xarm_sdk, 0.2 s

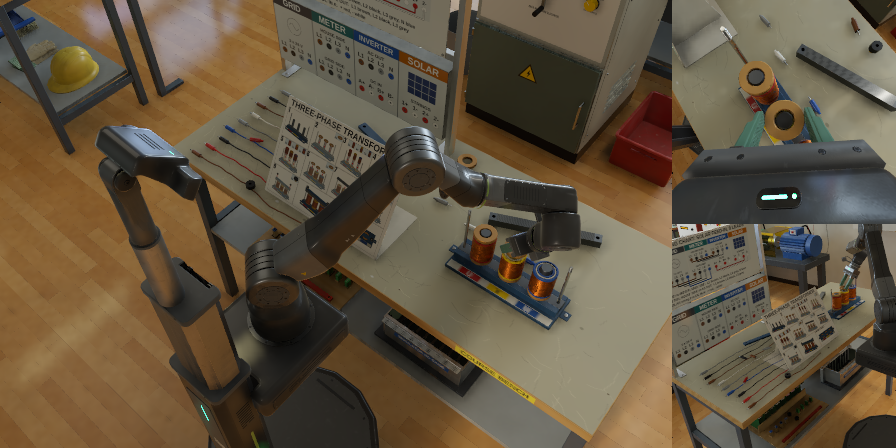R 539 -350 158, 27 48 -84, 87 -49 0, 57. Base. Camera -432 -712 1437, 45 45 -77, 66 -75 -5
arm.set_servo_cartesian([539.0, -350.1, 157.6, -179.9, -33.2, 60.6])
arm.set_gripper_position(443)
base.move(0.0, 0.0, 0.0)

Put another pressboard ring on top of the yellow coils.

arm.set_servo_cartesian([539.5, -350.7, 148.2, -179.9, -33.2, 60.6])
arm.set_gripper_position(352)
base.move(0.0, 0.2, 0.0)
